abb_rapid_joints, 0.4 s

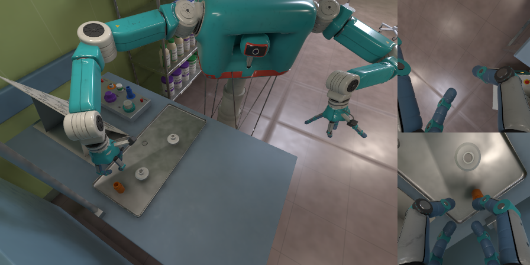R joints 57 80 -65 73 96 -78 38, 470 -559 987, 1 2 -100, 83 -56 0, 36, tips 0 -25 123, 24 0 123, 0 25 123, -25 0 123. L joints 58 57 -62 124 -123 103 25, 418 273 994, 27 28 -92, 66 -75 -3, 36, tips 0 25 124, 96 0 108, 0 -24 123, -96 0 108. Torso joints 531. Base. Camera 793 -334 1578, -58 10 -81, 13 99 3
T_ROB_R: MoveAbsJ [56.6,79.9,-65.3,73.0,95.8,-77.7,38.4], vmax, fine, tool0;
T_ROB_R: g_MoveTo 36.1;
T_ROB_R: Set_thumb [0.0,-24.9,123.3];
T_ROB_R: Set_index [24.5,0.0,122.8];
T_ROB_R: Set_middle [0.0,24.6,123.0];
T_ROB_R: Set_ring [-24.7,0.0,122.8];
T_ROB_L: MoveAbsJ [58.3,56.6,-62.2,123.8,-123.3,103.3,24.7], vmax, fine, tool0;
T_ROB_L: g_MoveTo 35.6;
T_ROB_L: Set_thumb [0.0,24.9,123.6];
T_ROB_L: Set_index [96.5,0.0,108.3];
T_ROB_L: Set_middle [0.0,-24.1,123.4];
T_ROB_L: Set_ring [-96.3,0.0,108.4];
Set_torso [531.0];
Set_base [0.0,0.0,0.0];

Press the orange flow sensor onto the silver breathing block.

T_ROB_R: MoveAbsJ [58.7,69.6,-65.7,55.6,92.9,-78.0,26.2], vmax, fine, tool0;
T_ROB_R: g_MoveTo 36.2;
T_ROB_R: Set_thumb [0.0,-24.7,123.3];
T_ROB_R: Set_index [24.2,0.0,122.6];
T_ROB_R: Set_middle [0.0,24.7,123.0];
T_ROB_R: Set_ring [-24.8,0.0,122.8];
T_ROB_L: g_MoveTo 36.2;
T_ROB_L: Set_index [96.0,0.0,108.6];
T_ROB_L: Set_middle [0.0,-24.9,123.5];
